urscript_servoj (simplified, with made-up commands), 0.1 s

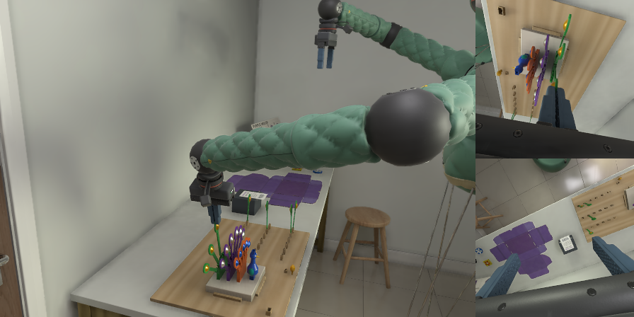R joints 115 42 -90 116 -67 97 -105, 633 -107 664, 0 0 -100, 0 100 0, 110. L joints 81 76 -99 98 102 -64 -63, 711 552 246, 6 -30 -95, 98 19 0, 2. Torso joints 858. Camera 198 1366 688, 46 -84 -26, -87 -49 3
right: servoj([1.9996, 0.7380, -1.5743, 2.0190, -1.1657, 1.6848, -1.8369])
right: rq_move(0)
left: servoj([1.4185, 1.3273, -1.7210, 1.7028, 1.7780, -1.1182, -1.0927])
left: rq_move(250)
set_torso([0.858])

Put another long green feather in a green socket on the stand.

left: servoj([1.4194, 1.3276, -1.7201, 1.7070, 1.7763, -1.1192, -1.0885])
left: rq_move(255)
